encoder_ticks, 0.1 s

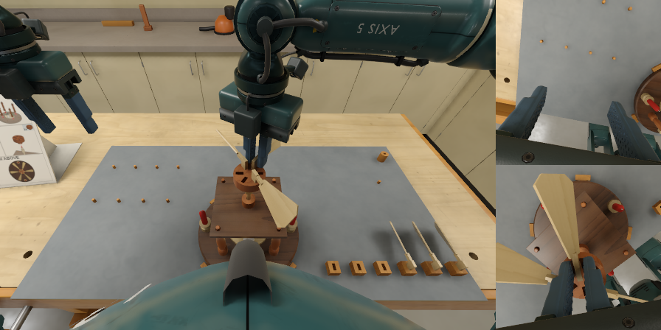R joints 106 20 -89 106 -74 91 -63, 374 -15 258, -1 2 -100, -50 -86 -1, 13. L joints 102 65 -82 104 -80 107 -139, 425 328 290, 0 0 -100, -1 -100 0, 70. Torso joints 475. Base. Head 0 47. Camera 109 0 523, 68 0 -73, 0 -100 0
3251,2276,1033,3254,1211,3083,1326,13,3213,2782,1116,3228,1138,3271,462,70,475,0,0,2048,2047,2583

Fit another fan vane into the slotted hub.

3270,2278,1052,3243,1235,3105,1320,22,3213,2782,1116,3228,1138,3271,462,70,475,0,0,2048,2048,2583
